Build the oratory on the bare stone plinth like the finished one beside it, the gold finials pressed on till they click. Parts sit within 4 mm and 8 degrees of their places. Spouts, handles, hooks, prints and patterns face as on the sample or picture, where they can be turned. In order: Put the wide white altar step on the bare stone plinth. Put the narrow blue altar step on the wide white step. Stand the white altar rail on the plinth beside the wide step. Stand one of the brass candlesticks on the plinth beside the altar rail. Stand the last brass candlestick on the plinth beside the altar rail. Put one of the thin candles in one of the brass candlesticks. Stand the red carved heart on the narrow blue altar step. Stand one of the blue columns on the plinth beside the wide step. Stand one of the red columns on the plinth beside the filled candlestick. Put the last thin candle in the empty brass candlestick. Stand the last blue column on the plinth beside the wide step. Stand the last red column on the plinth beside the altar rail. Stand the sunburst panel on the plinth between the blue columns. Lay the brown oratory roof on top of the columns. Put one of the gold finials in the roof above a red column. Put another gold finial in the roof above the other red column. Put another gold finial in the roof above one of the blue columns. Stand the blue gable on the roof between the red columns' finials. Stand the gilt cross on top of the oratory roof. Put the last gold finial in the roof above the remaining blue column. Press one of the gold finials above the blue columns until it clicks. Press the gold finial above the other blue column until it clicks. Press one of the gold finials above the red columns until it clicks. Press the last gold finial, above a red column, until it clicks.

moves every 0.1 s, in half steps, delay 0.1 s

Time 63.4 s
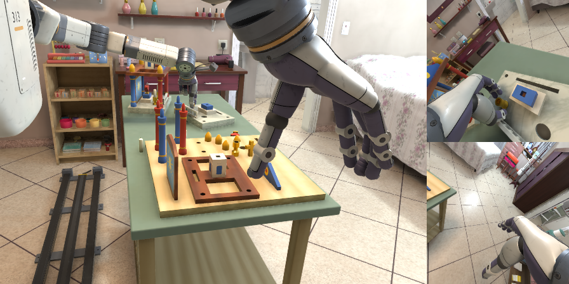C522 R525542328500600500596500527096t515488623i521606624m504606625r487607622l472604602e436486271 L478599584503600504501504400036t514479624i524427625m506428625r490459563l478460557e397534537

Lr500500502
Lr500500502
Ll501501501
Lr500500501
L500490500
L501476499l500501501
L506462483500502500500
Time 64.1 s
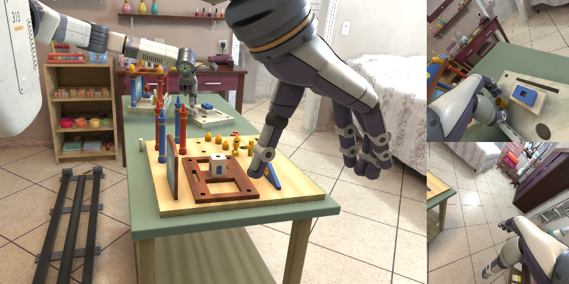C522 R525542328500600500596500527096t515488623i521606624m504606625r487607622l472604602e436486271 L478599584503600504501504400038t515480624i524427626m506427625r490460566l479461559e397534537

L516456456499506501500
L528458428499510501500
L536470407499514501500
L540484395499516501500e520496498
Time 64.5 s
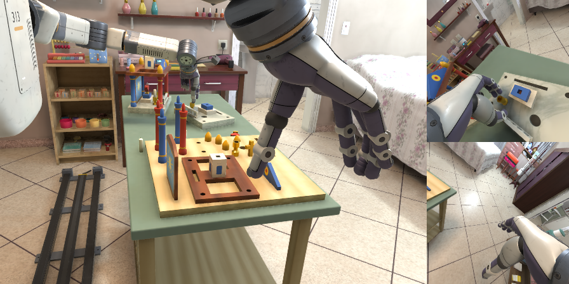C522 R525542328500600500596500527096t515488623i521606624m504606625r487607622l472604602e436486271 L482590574503600504496504400038t515480624i524427626m506427625r490460566l478461560e397532538

L542492390499516501500
L543494392499516501500
L543498389499516501500
L543498389499516501500
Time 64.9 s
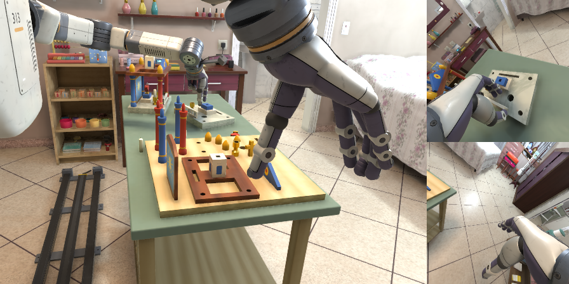C522 R525542328500600500596500527096t515488623i521606624m504606625r487607622l472604602e436487271 L490588552503600503485503401038t515480624i524427626m506427625r490460566l478461560e403533536

L543498389499516501500
L542496390499516501500e554510478
L543498392499516501500e557508476
L542498390499516501500
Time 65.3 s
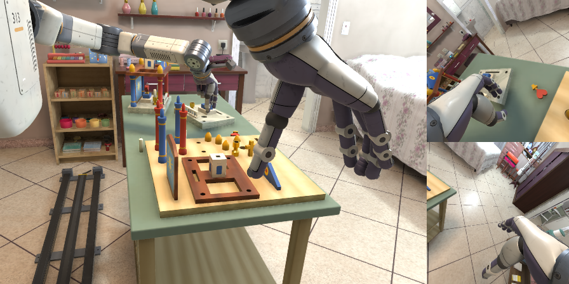C522 R525542328500600500596500527096t515488623i521606624m504606625r487607622l472604602e436486271 L499587530502600502474502403038t515480624i524427626m506427625r490460566l478461560e414536532

L542498390499516501500
L542496390499516501500
L543498392499516501500e563510459
L543500392499516501500e566506453
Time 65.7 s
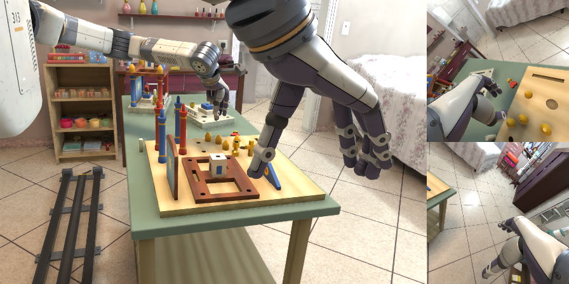C522 R525542328500600500596500527096t515488623i521606624m504606625r487607622l472604602e436486271 L507587508501600501464501407038t515480624i524427626m506427625r490460566l478461560e427539524

L542502393499514501500e565508449
L539506399499514501500e560510447
L533512410499514501500e550512451
L525520434499510501500e535512461
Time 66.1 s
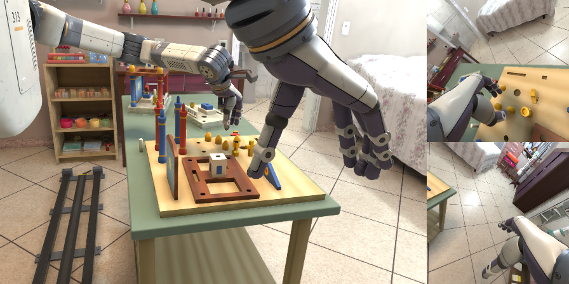C522 R525542328500600500596500527096t515488623i521606624m504606625r487607622l472604602e436487271 L514587489501600500456500410038t515480624i524427626m506427625r490460566l478461560e436540517

L515528461500506500500
L506526483
hold
L500504500
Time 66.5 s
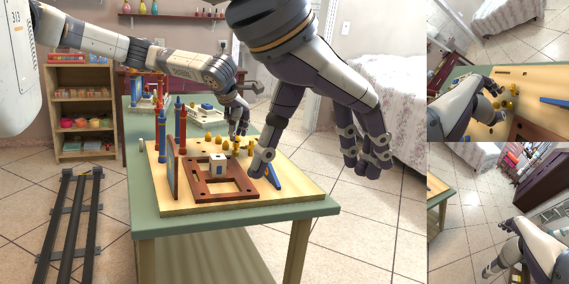C522 R525542328500600500596500527096t515488623i521606624m504606625r487607622l472604602e436486271 L518592480500600500451500413038t515480624i524427626m506427625r490460566l478461560e441543511

hold
hold
L500508500t500495500i500505500m500505500
L497516500
L497524500499500501500t500495500i500506500m500505500
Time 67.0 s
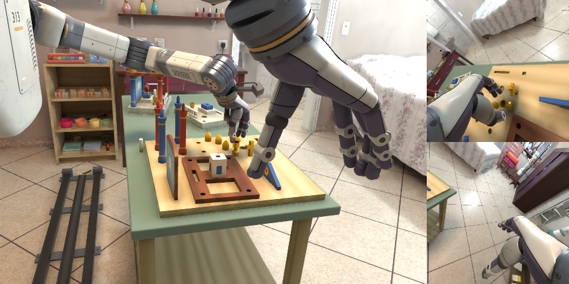C522 R525542328500600500596500527096t515488623i521606624m504606625r487607622l472604602e436486271 L518593480500600500451500413036t515479624i524428626m506428625r490460566l478461560e441543511

L500524500t500496500i500506500m500505500
L500520500t500496500i500506500m500505500
L500514500t500496500i500506500m500505500
L500508500t500496500i500506500m500505500
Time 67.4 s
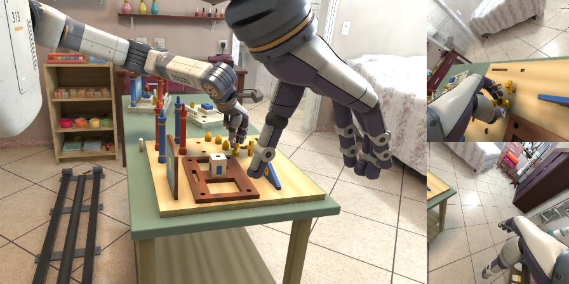C522 R525542328500600500596500527096t515488623i521606624m504606625r487607622l472604602e436486271 L518598480500600500451499413021t515472624i524436626m506436625r490460566l478461560e440545510

Lt500496500i500506500m500505500
Lt500496500i500506500m500505500
Lt499500500i500500499m500505500
Lt500496499i499503499m500501499l501500499
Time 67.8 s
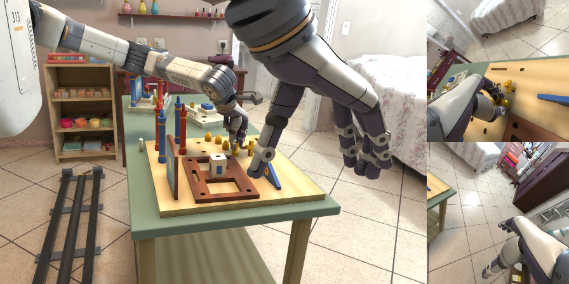C522 R525542328500600500596500527096t515488623i521606624m504606625r487607622l472604602e436486271 L518598480500600500451500413014t515470625i524442626m506440626r490460566l478461560e440545510

L500492500t501494498m500501499r500500498l501499498
L500478500t501492498i499504499r500500497l501500497
L498458510500504500500t501494499m500503499
L492442524500512500500r500500497l500500498
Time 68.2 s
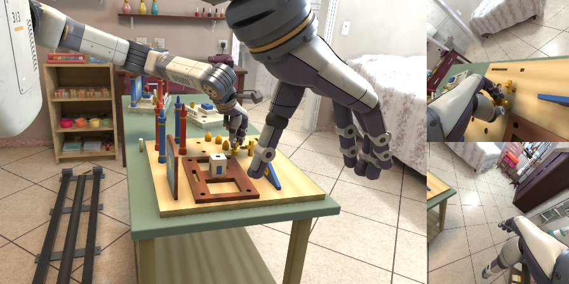C522 R525542328500600500596500527096t515488623i521606624m504606625r487607622l472604602e436486271 L518597480500600500451500413013t515469624i524441626m506440626r490460564l479461558e440545510

L485440548500522500500e462462553
L477452572500532500500e441460568
L472474589500538500500e421468574
L470488593500540500500r500499499l500499499e411474569
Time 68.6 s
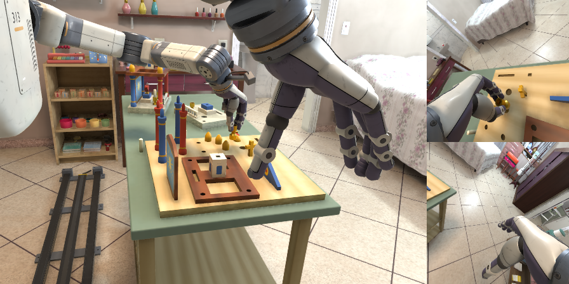C522 R525542328500600500596500527096t515488623i521606624m504606625r487607622l472604602e436487271 L515586488500600500440500420013t515470625i524442626m506441626r490460562l479461556e434538519

L471498591500540500500
L473502590500540500500
L473504590499540499500
L473504590499540499500
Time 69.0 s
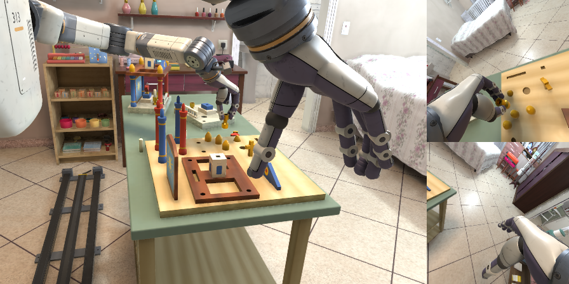C522 R525542328500600500596500527096t515488623i521606624m504606625r487607622l472604602e436487271 L509585509499600500418499443013t515470625i524442626m506441626r490459561l478460555e412533533

L471504591500540500500
L471506591500540500500
L471506591500540500500
L473504593500540500500
